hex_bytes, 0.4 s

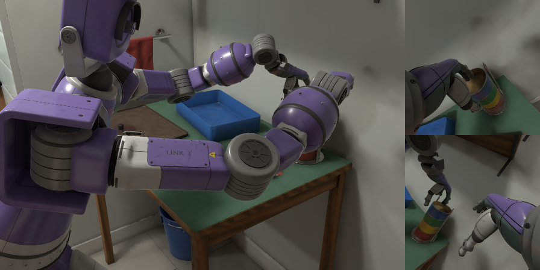R 341 396 1013, 27 82 50, 39 -57 72, 96, tips 15 -12 123, 21 106 124, 4 106 125, -13 107 122. L 291 465 1215, 13 99 4, -84 13 -53, 71, tips 15 -5 124, 23 -92 125, 6 -92 125, -10 -41 66. Base. Camera 1461, -1 43 90, 100 2 0

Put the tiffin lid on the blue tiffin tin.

800800800800800800000800800800800800800800800800800800800516B8F7BB7F87EF81C8F68037A78068088EF80480A8B17FE800800800800800800
